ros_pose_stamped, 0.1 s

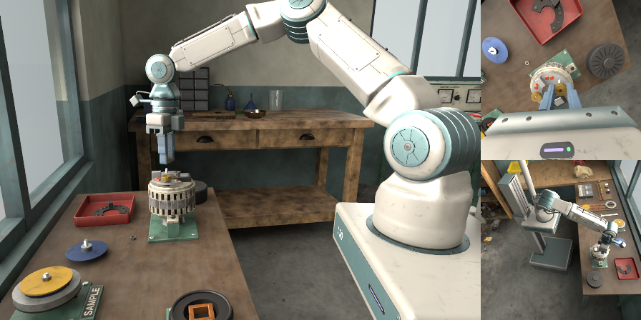R 573 -291 177, 0 0 -100, -27 -96 0, 22. Base. Camera 367 554 412, 2 -96 -27, -100 -2 2
pose: {position: {x: 0.5726, y: -0.2907, z: 0.1772}, orientation: {x: 0.991, y: -0.135, z: 0.001, w: 0.000}}
gripper: {position: 0.0224}
base: {forward: 0.0000, left: 0.0000, turn_left: 0.000}

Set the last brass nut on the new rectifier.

pose: {position: {x: 0.5737, y: -0.2891, z: 0.1741}, orientation: {x: 0.991, y: -0.135, z: 0.001, w: 0.000}}
gripper: {position: 0.0000}
